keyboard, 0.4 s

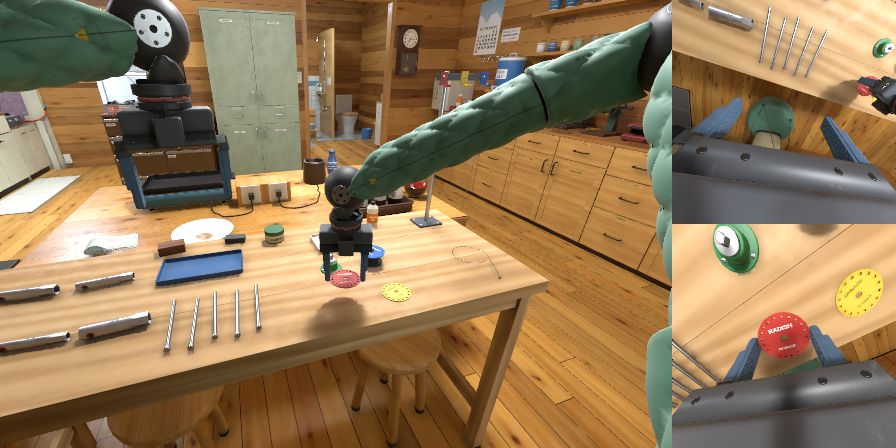R 22 413 587, 0 100 0, 100 0 -1, 69. L -227 163 442, 0 100 0, 92 0 39, 110. Camera 478, 0 44 90, 100 0 0

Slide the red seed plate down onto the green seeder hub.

R> a14 r19 w52 q19 x10 L> w1
